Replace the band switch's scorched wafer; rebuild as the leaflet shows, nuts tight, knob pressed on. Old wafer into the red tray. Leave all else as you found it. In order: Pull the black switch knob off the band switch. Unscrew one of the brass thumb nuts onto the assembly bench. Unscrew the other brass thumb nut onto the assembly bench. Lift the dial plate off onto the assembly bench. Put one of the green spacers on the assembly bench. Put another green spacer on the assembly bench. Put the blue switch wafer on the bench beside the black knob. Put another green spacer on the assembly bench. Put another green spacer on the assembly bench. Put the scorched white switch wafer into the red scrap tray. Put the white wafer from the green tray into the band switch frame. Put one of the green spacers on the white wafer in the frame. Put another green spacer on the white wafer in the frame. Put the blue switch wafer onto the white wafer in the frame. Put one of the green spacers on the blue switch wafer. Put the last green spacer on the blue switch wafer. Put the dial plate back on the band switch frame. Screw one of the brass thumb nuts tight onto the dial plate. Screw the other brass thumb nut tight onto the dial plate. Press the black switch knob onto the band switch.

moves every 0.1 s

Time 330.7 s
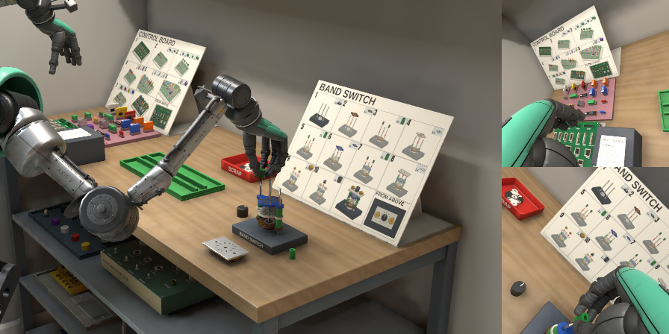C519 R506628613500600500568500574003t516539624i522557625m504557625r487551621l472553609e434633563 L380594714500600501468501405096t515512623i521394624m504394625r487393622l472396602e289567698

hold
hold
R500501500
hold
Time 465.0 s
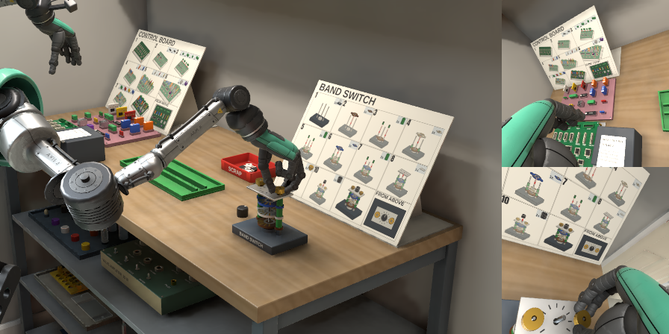C519 R516633600499600500599501516013t514534624i524560625m506564624r490540561l479539554e431616547 L380594714500600501468501405096t515512623i521394624m504394625r487393622l472396602e289568698

R501499501499555499500t503512496i499495498m500494498r500500498
R501499500499534500500t501504499i500498500m500498500r500500501l500500501
R501499500499508500500t500499500i500501500m500501500
R500500500499477501500t500499500i500502500m500502500
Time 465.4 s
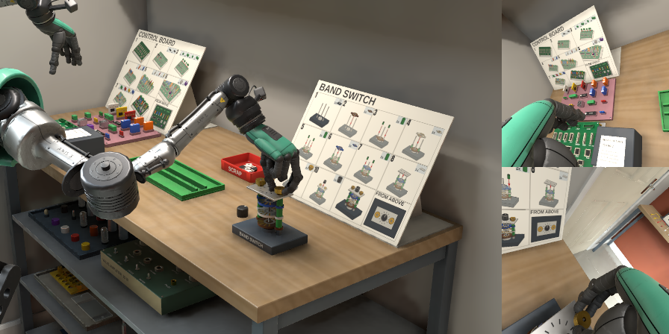C519 R516633601501600500591500458015t513533624i524560625m506564625r491540560l479539554e437615553 L380594714500600501468501405096t515512623i521394624m504394625r487393622l472396602e289568698

R499500499500453501500t500499500i500503500m500502500r500500501e481512483
R498500499500442501500t500498500i500503500m500503500
R499499498500441500500t500497500i500503500
R500499498501441500500m500501500
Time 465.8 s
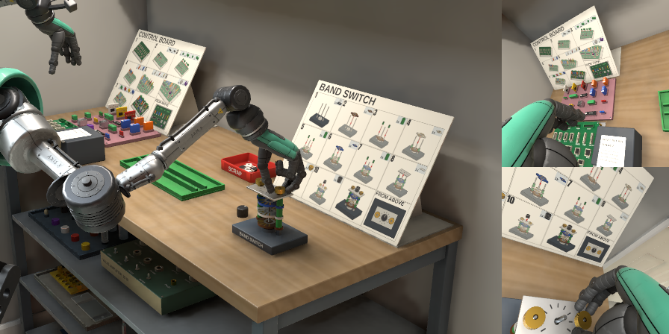C519 R516633601499600499595501530020t514530624i524564625m506567625r491540561l479539554e431619548 L380594714500600501468501405096t515512623i521394624m504394625r487393622l472396602e289567698

R501500498501440500500t501502500i500498500m501498500r499500506l500500505
R501500499501440500500m501496500
R500499499501444500500t501503500m501496500
R500499499501466500500t500499500i499498500m500496500
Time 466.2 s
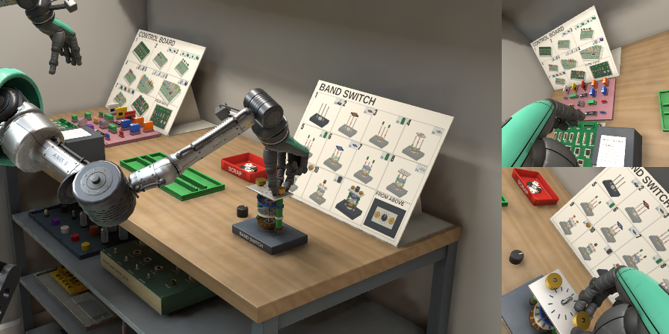C519 R516633600500600499542501591017t515531624i524562625m507564625r490540566l478539559e436617553 L380594714500600501468501405096t515512623i521394624m504394625r487393622l472396602e289568698

R500499500501493500500t500503499i499500500m500499500e502496501
R499500500500524500500t501510497i499497499m499497498r500501498l501500499
R499500500499547500500t502517495i499494498m499494497r500500497l501500497
R499499501499557499500t503518494i499493498m500493497
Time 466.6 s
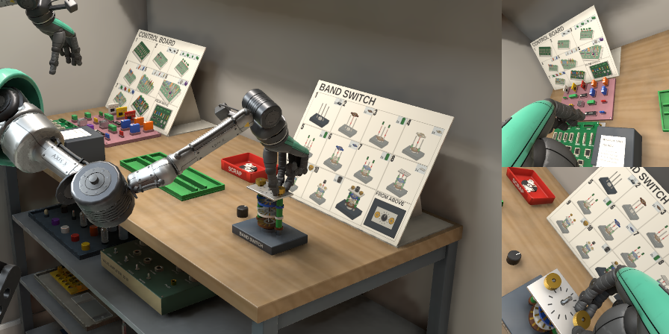C519 R516633600499600499562501579014t514533624i523561625m506563624r490540565l479539558e433619550 L380594714500600501468501405096t515512623i521394624m504394625r487393622l472396602e289568698

R499499502500559499500t503516495i499492498r500500497
R500499502500559500500r500500497l501500498e498494495
R500499502500560500500m500492497l501500498
R501500502499560500500i498492497r500500497l500500498
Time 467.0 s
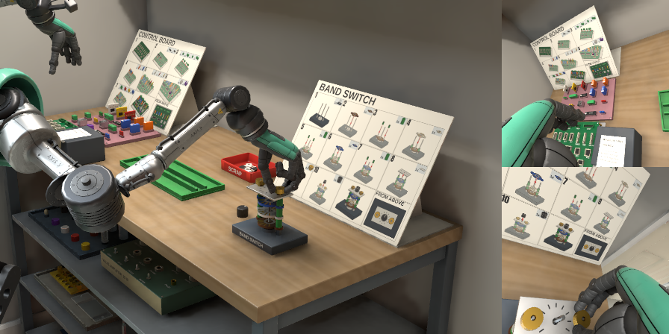C519 R516633600499600500600501506013t514534624i524561625m507563624r490540562l479540555e431618548 L380594714500600501468501405096t515512623i521394624m504394625r487393622l472396602e289568698

R501499501499556499500t502512497i499494498m499494498
R501499501499534499500t501504499i500498499m500498499r500501500l500500501
R500499501499507500500t500499500i500501500m500501500r500500502
R499500500500476501500i500502500m501502500e490503489
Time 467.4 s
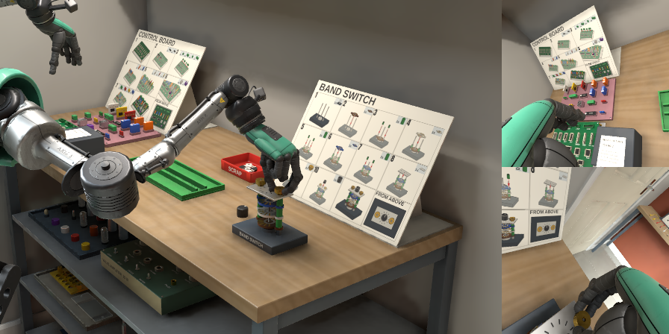C519 R516633601501600500591499458015t513532624i524561625m506564625r490540561l479540555e437614553 L380594714500600501468501405096t515512623i521394624m504394625r487393622l472396602e289568698

R499500500500454501500t501499500i500503501m500502500
R499499499500443501500t501498500i500503500m500502500
R499499499501440501500t500497500i500503500m500502500
R500500498501440500500
